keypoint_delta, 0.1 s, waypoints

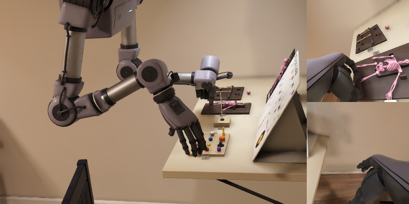R 36 562 1308, -2 97 24, 68 19 -70, 96, tips 15 -12 123, 26 105 124, 5 106 125, -16 106 122, -40 102 103. L 168 694 1962, -1 100 0, 12 0 -99, 0, tips 16 -37 108, 21 -52 110, 5 -45 63, -12 -43 56, -28 -40 51. Base. Camera 724, -3 32 95, 99 11 0

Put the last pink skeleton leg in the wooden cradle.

R501500499t500500500i500500500r500500500 L500500500501499501501499501t501494497i500505497m500500500r500500500l500500500 B500500500
